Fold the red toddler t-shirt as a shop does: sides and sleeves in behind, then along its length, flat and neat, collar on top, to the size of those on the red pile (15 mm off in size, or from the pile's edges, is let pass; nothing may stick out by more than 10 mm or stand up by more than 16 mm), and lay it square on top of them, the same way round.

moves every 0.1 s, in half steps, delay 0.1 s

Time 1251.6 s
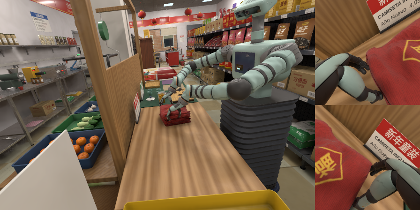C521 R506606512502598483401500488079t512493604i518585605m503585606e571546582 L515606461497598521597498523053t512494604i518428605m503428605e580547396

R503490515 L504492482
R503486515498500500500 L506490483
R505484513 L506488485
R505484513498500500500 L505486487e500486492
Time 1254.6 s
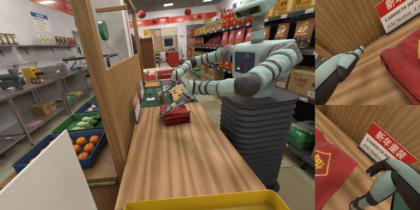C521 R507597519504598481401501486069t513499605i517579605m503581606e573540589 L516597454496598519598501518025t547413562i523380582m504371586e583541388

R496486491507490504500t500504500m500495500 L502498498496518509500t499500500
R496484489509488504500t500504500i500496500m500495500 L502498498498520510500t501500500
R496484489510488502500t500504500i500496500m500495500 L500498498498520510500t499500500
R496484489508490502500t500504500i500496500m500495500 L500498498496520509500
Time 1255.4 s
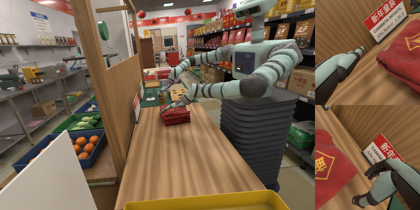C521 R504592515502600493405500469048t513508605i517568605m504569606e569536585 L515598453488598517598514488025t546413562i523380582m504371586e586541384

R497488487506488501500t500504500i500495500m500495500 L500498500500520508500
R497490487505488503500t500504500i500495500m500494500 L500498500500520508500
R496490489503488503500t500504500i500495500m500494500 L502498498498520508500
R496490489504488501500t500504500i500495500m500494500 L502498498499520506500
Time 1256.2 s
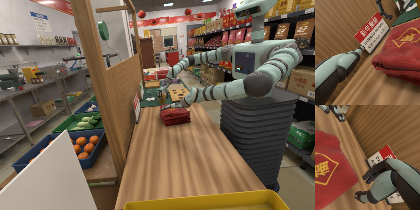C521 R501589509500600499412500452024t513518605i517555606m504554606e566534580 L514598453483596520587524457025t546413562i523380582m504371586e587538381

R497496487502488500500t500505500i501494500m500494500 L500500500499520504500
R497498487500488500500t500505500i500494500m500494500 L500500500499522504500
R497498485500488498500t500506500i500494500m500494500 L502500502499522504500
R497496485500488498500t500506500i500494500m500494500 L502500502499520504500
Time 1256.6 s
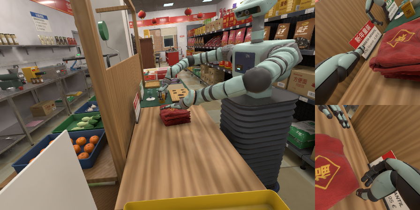C521 R500589506501600500417501445012t513523605i518549606m504547606e565535577 L514599453483596522579526445025t546413562i523380582m504371586e585532382

R497496485500488498500t500506500i500494500m500494500 L502500502499520504500
R497496485502488498500t500506499i500494499m500496499 L501502504499522504500
R497496485502488498500t500506500i500496499 L499502504499522504500
R498498483502488498500t500505500 L500500502499520504500
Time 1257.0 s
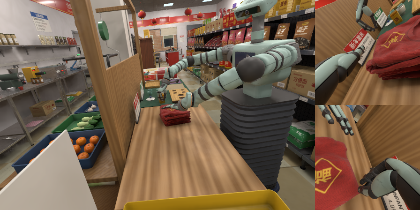C521 R499589503502600501422503437000t513530604i518542605m504542605e563535573 L513600454484596524568528433025t546413562i523380582m504371586e580522388

R498498483502488498500t500504500 L501500504499520504500
R498496481502488498500t500505500 L501500504500522502500
R498496481502490498500t501507497i499496498m500498499 L501500504500522502500
R498496481503490497500t501515494i499490496m500496498 L503502505499522504500
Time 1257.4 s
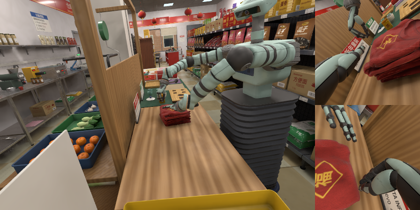C521 R498589499504600503428505431000t513534605i518542605m504541605e561535569 L512601454485595526556530423025t546413562i523380582m504371586e576515398

R498496483503488497500t502516493i499489495m500495497 L503504507499522504500
R498496481503488497500t501506498i499495498m500499499 L501502506500522502500e492518519
R498498481503490497500t501501499i498498499m500500501 L499502504500520502500
R500498484502490498500t501501500m500500501 L499502504500516502500
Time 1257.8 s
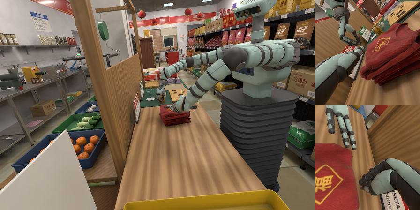C521 R497589495507600506434509425000t512535604i519542605m503541605e560536563 L512602456488595528542531414025t546413562i523380582m504371586e574517401

R501496488502492498500i499497499 L501502504500512502500
R500496492502496500500t500503499i500498499m500499499 L503500503500510502500
R501496494500498500500 Le498514502
hold
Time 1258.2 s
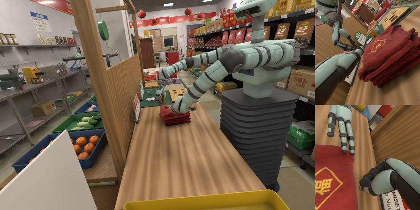C521 R497589493507599507438510422000t512535604i518542605m503540605e559536560 L512603456489595529535531411025t546413562i523380582m504371586e573519403

hold
L502496500
Rt501503499i499497499
hold
R503496503
hold
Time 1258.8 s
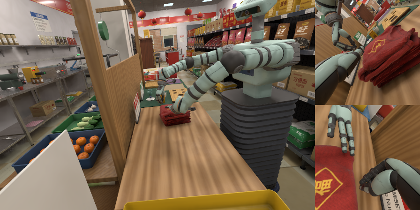C521 R497589493507599507438510422000t512535604i518542605m503540605e559536560 L512603456489595529535531411025t546413562i523380582m504371586e573519403

R502496502
hold
hold
hold
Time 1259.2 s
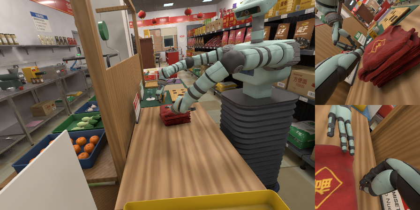C521 R496589493507599507438510422000t512535604i518542605m503540605e559536560 L512603456489595529535531411025t546413562i523380582m504371586e573519403

L502500500
L502502500502500500500
L500504500
L500506500502500502500
L502510502
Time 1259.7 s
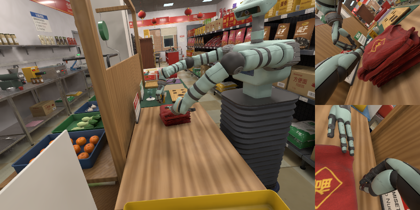C521 R496589493507599507438510422000t512535604i518542605m503540605e559536560 L511604456489595529535532412025t546413562i523380582m504371586e573521403

L502510502504500501500
L500510500
L502510500502500500500
Ri500498499 L502510502
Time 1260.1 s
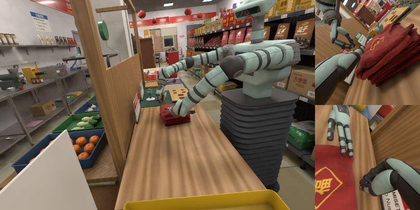C521 R496589493507599507438510422000t512535604i518542605m503540605e559536560 L511607456488594531534534412025t546413562i523380582m504371586e573525403

L502510502502500502500
L503512503
Rt500502499 L503510503502500500500
L503510505
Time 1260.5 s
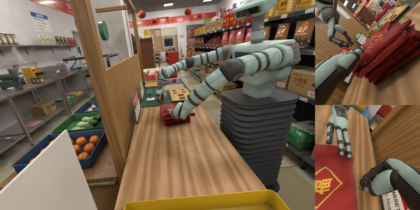C521 R496589493507599507438510422000t512535604i518542605m503540605e559536560 L511610457487594532534535413025t546413562i523380582m504371586e573528404

L503510505502500500500
R504498501 L503510503
L503510503
Rt501503499 L503510503
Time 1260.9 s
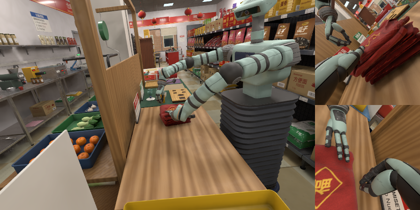C521 R497589493507599507438510422000t512534604i518542605m503540605e559536560 L511613458487593533534536413025t546413562i523380582m504371586e573532405

Ri499497500 L503510503
L505512503
L507510504
L509506504
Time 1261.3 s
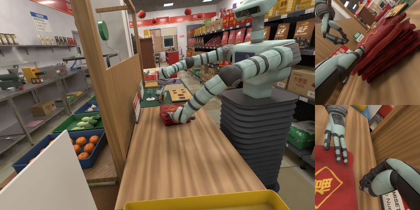C521 R497589493507599507438510422000t512534604i518542605m503540605e559536560 L511616458487593533534536413025t546413562i523380581m504371586e573534405

L511504505
L511500505
L513498505
L515498506
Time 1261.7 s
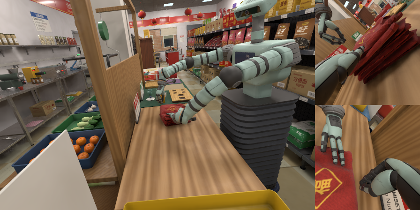C521 R497589493507599507438510422000t512534604i518542605m503540604e559536560 L513617459487593534534536413025t546413562i523379581m504371585e574534404

L516498504
L512496503
L510496502
L508496502
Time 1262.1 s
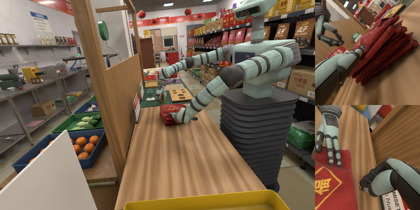C521 R497589493507599507438510422000t512534604i518542605m503540604e559536560 L515617460487593533534536413025t546413562i523379581m504371585e574534403

hold
hold
hold
L502498500
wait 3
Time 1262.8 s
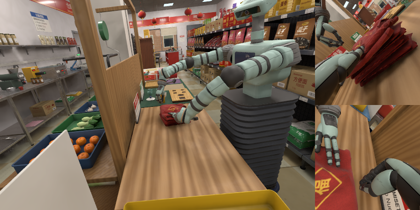C521 R497589493507599507438510422000t512534604i518542605m503540605e559536560 L516617460487593533534536413025t546413562i523379581m504371585e574534403

Rt500503499
hold
Ri500498499
hold
hold
hold
hold
hold
hold
hold
hold
hold
hold
hold
Rt501504499i499497499
hold
hold
hold
hold
Rt501503499i500497499
hold
hold
hold
hold
hold
hold
hold
Ri500498499
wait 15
R503496495502498500500
R503496488
R504498482502498498500
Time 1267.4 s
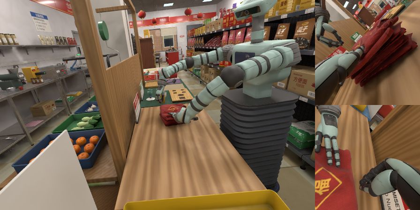C521 R497589492507599508438510422000t512535604i518542605m503540605e559536559 L516617460487593533534536413025t546413562i523379581m504371585e574534403

R505498477502496498500 L504496499
R506500473502496498500
R507500471502496498500 L504496501
R507500471504496501500 L504498501
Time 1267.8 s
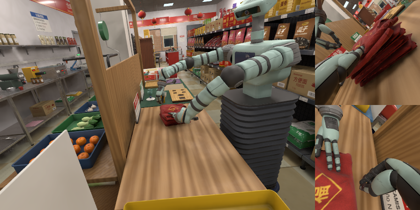C521 R497590487508599510440513421000t512535604i518542605m503540605e558536553 L516617460487593533534536413025t546413562i523379581m504371585e574534402

R506502473504498501500 L504498501
R508504475502498498500
R508504473i499497499 L506496501
R508502473502498500500
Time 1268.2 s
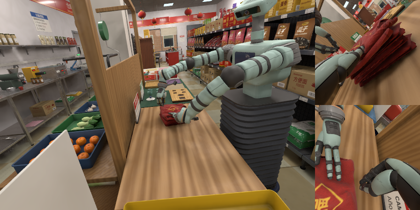C521 R498591481509599512442515420000t512535604i518542605m503540605e558536546 L516618460487593533534536413025t546413562i523379581m504371585e574534402

R508504475 L506496501
R508506473502500498500 L506498501
R510508474i500497499 L506498501
R512512476 L505498503
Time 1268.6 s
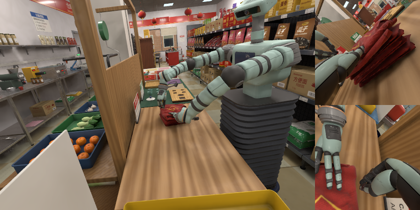C521 R499593474510599514443517420000t512535604i518542605m503540605e558537540 L517618460487593533534536413025t546413562i523379581m504371585e574534402

R511516478500500500500 L505498503
R512516482 L505498503
R511518488 L506496501
R509520496
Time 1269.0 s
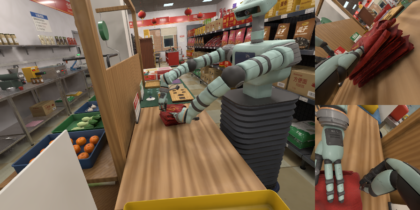C521 R501597470510598514443517420000t512535604i518542605m503540605e559539536 L518618461487593534534536413025t546413562i523379581m504371585e575534401

R508520500
R508520502500500500500
R508520502t501506498i499495498m501497499e504506491
R508516502t502516494i498488495m501495498
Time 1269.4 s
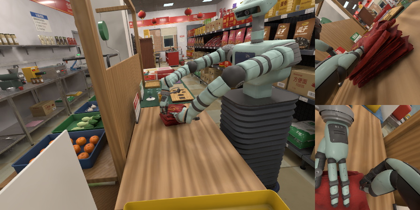C521 R502603470510598514443518420000t512535604i518542605m503540605e559541535 L518618461487593533534536413025t546413562i523379581m504371585e575533401

R506510501t503523489i498483492m501492496
hold
R504498501
Rt504520490
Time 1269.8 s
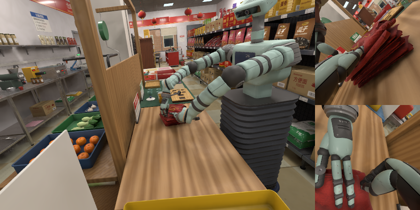C521 R503605470510598514443517420000t511537603i517541605m504539604e560542535 L518618461487593533534536413025t546413562i523379581m504371585e575534401

R503498503
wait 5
R504498501
R503500503
hold
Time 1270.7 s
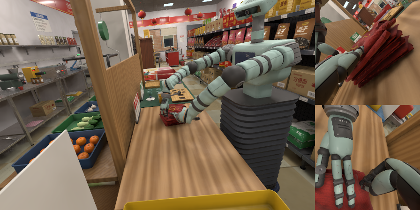C521 R503605470510598514443517420000t511538603i518540605m503539604e560542535 L518618461487593533534536413025t546413562i523379581m504371585e575534401

R503498503
R504498501
R504498501
R503500503
hold
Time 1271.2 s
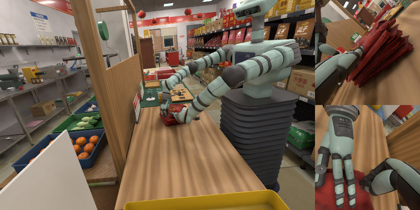C521 R503606470510598514443517420000t511538603i518540605m503539604e560543535 L518618461487593533534536413025t546413562i523379581m504371585e575534401

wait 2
R504498501
hold
R503498503
R503500503
hold
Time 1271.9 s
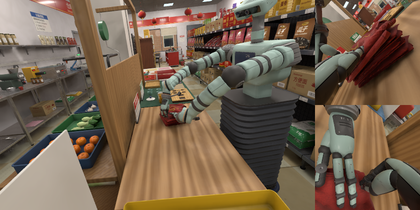C521 R503607470510598514443517420000t511538603i518540605m503539604e560543535 L518618461487593533534536413025t546413562i523379581m504371585e575534401

hold
R503498503
hold
R503500503
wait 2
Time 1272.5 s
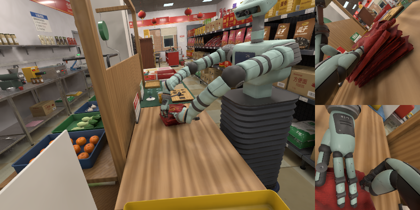C521 R503607470510598514443517420000t511538603i518540605m503539604e560544535 L518618461487593533534536413025t546413562i523379581m504371585e575534401

R504498501
hold
R503498503
R503500503
hold
